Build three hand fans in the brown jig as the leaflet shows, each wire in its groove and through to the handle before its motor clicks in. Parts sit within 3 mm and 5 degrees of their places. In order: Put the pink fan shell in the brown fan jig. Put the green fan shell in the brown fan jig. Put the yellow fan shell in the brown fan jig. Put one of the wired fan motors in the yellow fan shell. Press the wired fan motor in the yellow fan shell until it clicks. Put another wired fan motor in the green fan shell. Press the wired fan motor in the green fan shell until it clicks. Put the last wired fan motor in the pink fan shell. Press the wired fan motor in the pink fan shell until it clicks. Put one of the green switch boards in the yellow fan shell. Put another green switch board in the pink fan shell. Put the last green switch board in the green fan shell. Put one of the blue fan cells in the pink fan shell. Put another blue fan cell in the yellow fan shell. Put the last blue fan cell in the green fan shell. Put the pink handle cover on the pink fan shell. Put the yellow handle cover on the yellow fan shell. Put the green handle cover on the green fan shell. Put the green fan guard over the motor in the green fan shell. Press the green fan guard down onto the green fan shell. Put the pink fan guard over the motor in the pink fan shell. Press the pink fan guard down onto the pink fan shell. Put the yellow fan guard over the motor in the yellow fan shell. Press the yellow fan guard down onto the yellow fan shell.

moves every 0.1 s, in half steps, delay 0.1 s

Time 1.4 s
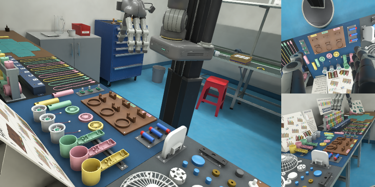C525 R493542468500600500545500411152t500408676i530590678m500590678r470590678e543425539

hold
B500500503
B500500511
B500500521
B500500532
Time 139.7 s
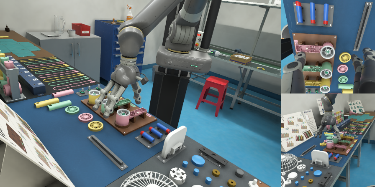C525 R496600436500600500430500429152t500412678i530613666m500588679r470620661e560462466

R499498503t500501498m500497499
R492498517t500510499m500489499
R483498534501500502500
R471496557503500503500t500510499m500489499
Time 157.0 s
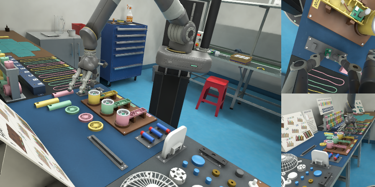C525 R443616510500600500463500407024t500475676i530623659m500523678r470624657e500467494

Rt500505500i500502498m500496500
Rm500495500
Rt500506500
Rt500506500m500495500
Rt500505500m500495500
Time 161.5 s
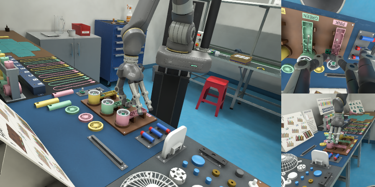C525 R499604449501599487579491439004t500486675i530606672m500513677r470598676e532449492

R517520485484502499500e443510529
R509520491490502498500e449514519
R503516497
R502510504
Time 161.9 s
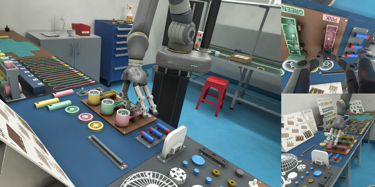C525 R504607445502597474578482440004t500486675i530606672m500513677r470598676e523450497

R501504506
R499502503504500498500
R501502497511500499500
R504502494515500500500
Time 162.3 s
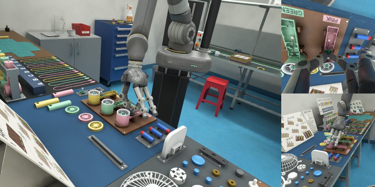C525 R504609446503597474578482440004t500486675i530606672m500513677r470598676e522451497

R501502493518500501500
R497502495521500502500e549512449
R499504494521500502500
R499506494518500501500
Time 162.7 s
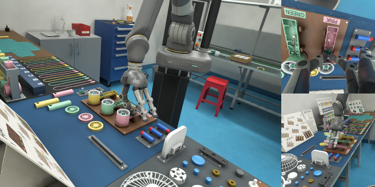C525 R504609444503599487578490438004t500486675i530606672m500513677r470598676e532452486

R499504494515500500500
hold
R501502497503500501500
hold
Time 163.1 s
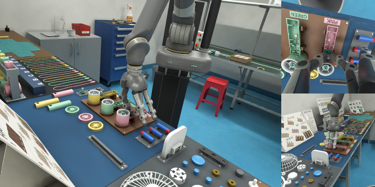C525 R504610443503600497578496437004t500486675i530606672m500513677r470598676e538455479

R500502500
Rt500509497i500501499m500485494
Rt500502499m500496498
Rt500499500i500501500m500501500
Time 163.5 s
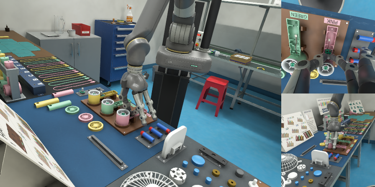C525 R504610443503600498578496437004t500486675i530606672m500513677r470598676e538455479

Rt500498500m500502500
Rt500497500i500503498m500503500
Rt500495500i500503498m500504500r500502499
Rt500490500i500510493m500508500r500514492
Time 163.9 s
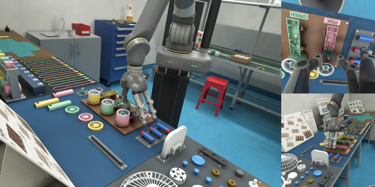C525 R504610443503600498578496437008t500484675i530606672m500516678r470598676e538455479

Rt500489501i500512491m500506500r500519487
Rt500493501i500511492r500517488
Rt500497501i500511491r500510492
hold
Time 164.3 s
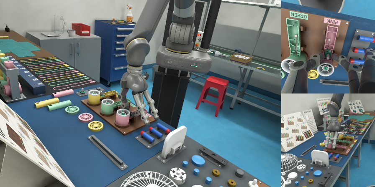C525 R504610443503600498578496437024t500475675i530616664m500522677r470612667e538455479

Ri500505496
R500494500t500501500i500504496m500501501
R499478503i500503497r500506495
R494462507498502501500
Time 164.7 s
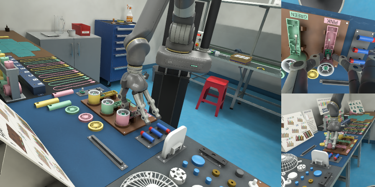C525 R504610443503600498578496437025t500474676i530623659m500523678r470615665e538455479

R479452521496512500500
R464452537492522497500r500505496
R455470545489528494500r500505496
R450492550489530494500r500505496
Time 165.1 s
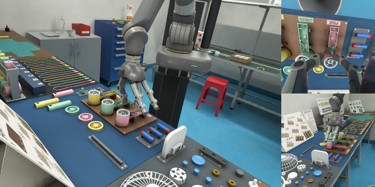C525 R499600448503600494572494431026t500475676i530624657m500524678r470618663e539449489

R448500549489532494500r500505495
R448500550488532492500
R449500552488530492500
R448500550488530492500r500505496
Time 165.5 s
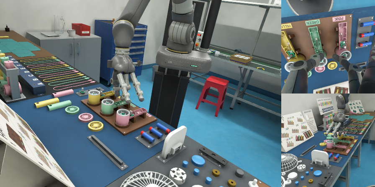C525 R488599459505598483552483416025t500475676i530625657m500524678r470621660e530447498

R448500550487530491500
R448500550489530490500
R449500552489530490500
R450502550488530488500r500502498e461512520
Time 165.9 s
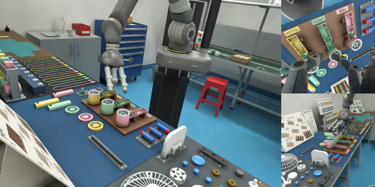C525 R477599470506596473530472409025t500475676i530625657m500524678r470623658e521448505

R448502550488530488500
R448500550490530487500
R449500552489530485500
R450500550489528485500
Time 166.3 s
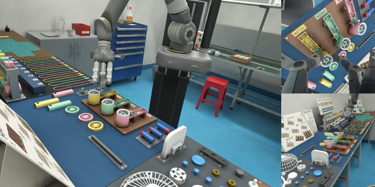C525 R465599481508592463505462408025t500475676i530625657m500523678r470623659e512451510

R450502550489528485500r500503497
R448502550488528484500
R448502550490528483500
R448502550490526483500
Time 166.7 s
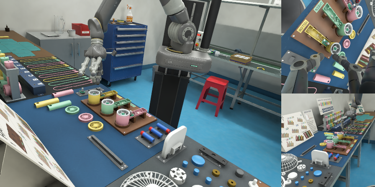C525 R454599492509587452480455413025t500475676i530625657m500523678r470623659e502456516

R449506552490526483500
R447516553489526481500
R448532550490524483500
R455544545492518488500
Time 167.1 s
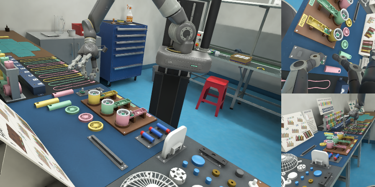C525 R443600504511582444456453423025t500475676i530625657m500523678r470622659e491465523

R468542530495510494500
R482530517498506496500
R493514508
hold
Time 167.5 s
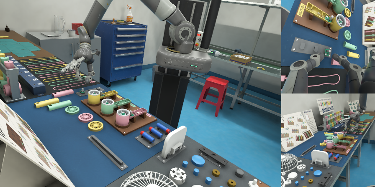C525 R435609511512578439446454430025t500475676i530625657m500523678r470622659e481476528

hold
hold
hold
R500486509
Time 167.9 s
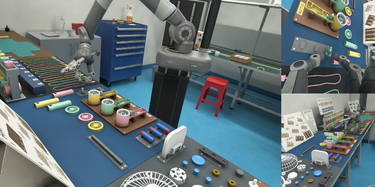C525 R435609511511579439446454430025t500475676i530625657m500523678r470622659e481476528

R497476517504500498500
R498480505514504498500
R500490485526506495500
R501496473531506495500e526484424
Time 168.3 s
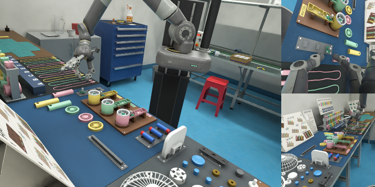C525 R434606513511583445443460428025t500475676i530625657m500523678r470622659e483473526

R502498475531506495500
R501498478531508495500
R501498478533508496500
R502500475534508497500
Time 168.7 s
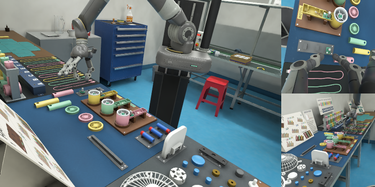C525 R434605508513593465438480425025t500475676i530625657m500523678r470622659e489470510

R502500475532506498500
R501502478526506499500
R499506483520504500500
R498506492511502499500
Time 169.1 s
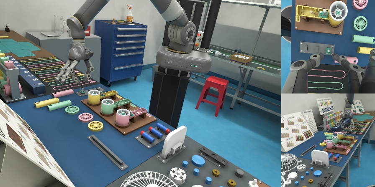C525 R434606504513598485433497426025t500475676i530625657m500523678r470622659e495471495

R501502497
hold
hold
hold
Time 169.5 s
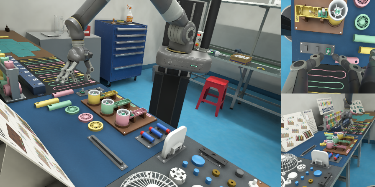C525 R435606503513598488433500426025t500475676i530625657m500523678r470622659e496472492

hold
hold
R501512497500498500500
R502526495502496499500
R504534494
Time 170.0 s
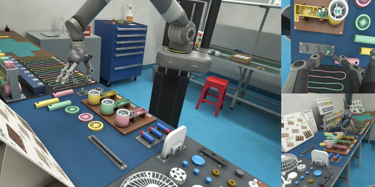C525 R435608503513598488434500425025t500475676i530625657m500523678r470622659e496472492

R506536493
R506532495
R504522498
R502512499
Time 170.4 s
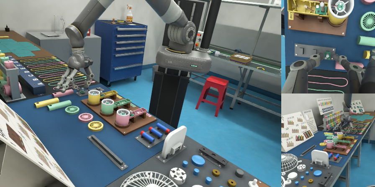C525 R436615501514598489434501425025t500475676i530625657m500523678r470622659e493477490

hold
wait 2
Rt500505500m500494500r500502498
hold
Rt500505500m500494500
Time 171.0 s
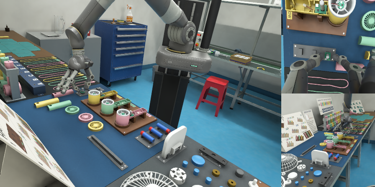C525 R436616501513598489434501425024t500475676i530625657m500523678r470622659e493477490

Rt500505500m500494500r500503497
Rt500505500m500494500
Rt500505500m500494500
Rt500505500m500494499
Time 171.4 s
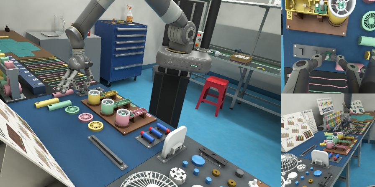C525 R436616501513598489434500425011t500481676i530625657m500515679r470621660e493477490

Rt500502499m500495498
Rt500507497i500495504m500487494r500501499
Rt500512494i500493506m500480490r500497502
R500488500t500514494i500493506m500478489r500493505
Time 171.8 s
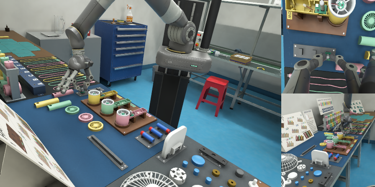C525 R436616501513598489434500425006t500483676i530624657m500513678r470621661e493477490

R500468500t500514494i500492506r500493506
R505450497501506502500i500492506r500495503e531470495
R514438491503514501500i500492506r500498501e545462488
R521440484503522503500i500492505r500497502
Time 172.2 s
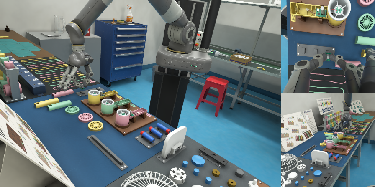C525 R436612501513599489434500425004t500485675i530616664m500512678r470611668e496473490

R525454482505530502500i500492505r500493504
R528470480505534502500i500492505
R529480478506534504500i500492505r500496502
R532488479504534505500i500492504r500496502
